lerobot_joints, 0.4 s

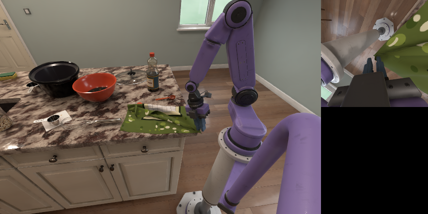R joints 61 -89 18 148 17 35 -76, 171 -21 20, -36 0 -93, 93 -4 -36, 14. Camera 33 472 524, 48 -62 -62, -79 -61 0
{"j1.pos": 61.1, "j2.pos": -88.7, "j3.pos": 17.8, "j4.pos": 147.6, "j5.pos": 17.1, "j6.pos": 34.7, "j7.pos": -76.2, "grip.pos": 15}

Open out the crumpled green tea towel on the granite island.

{"j1.pos": 59.9, "j2.pos": -86.8, "j3.pos": 12.3, "j4.pos": 145.7, "j5.pos": 14.0, "j6.pos": 41.7, "j7.pos": -72.8, "grip.pos": 15}
